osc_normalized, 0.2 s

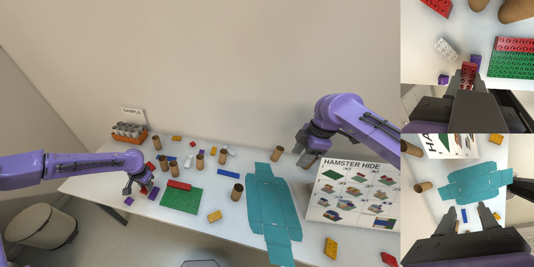R 442 -378 307, 0 0 -100, -97 26 0, 51. L 461 246 78, 0 1 -100, -39 -92 -1, 30. Base. Camera 133 -3 719, 74 -2 -68, -3 -100 0

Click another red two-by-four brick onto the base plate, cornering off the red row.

[0.000, 0.000, 0.000, 0.000, 0.000, 0.000, -0.09, -0.008, -0.248, -0.048, 0.002, 0.002, 0.082, 0.56, 0.000, 0.000, 0.000]
